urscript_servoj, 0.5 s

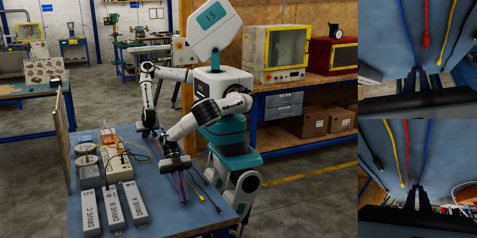R joints 104 25 -134 112 82 -95 -7, 389 -313 25, 3 -71 -71, 100 4 0, 11. L joints 103 40 -133 117 73 -98 -11, 370 382 27, -1 70 -71, -100 -1 0, 11. Torso joints 382. Base. Camera 659 1348 720, -26 -90 -34, -95 29 -4
servoj([1.8097, 0.4280, -2.3378, 1.9520, 1.4231, -1.6531, -0.1277]) # right
rq_move(233) # right
servoj([1.7918, 0.7065, -2.3251, 2.0473, 1.2662, -1.7180, -0.1953]) # left
rq_move(233) # left
set_torso([0.382])
set_base([0.000, 0.000, 0.0000])

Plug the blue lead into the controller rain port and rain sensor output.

servoj([2.0550, 0.6355, -2.2379, 1.9774, 1.5390, -1.6729, -0.2723]) # right
rq_move(255) # right
servoj([1.9799, 0.7456, -2.1124, 2.0757, 1.5159, -1.8022, -0.2062]) # left
rq_move(255) # left
set_base([0.000, 0.000, -0.0002])
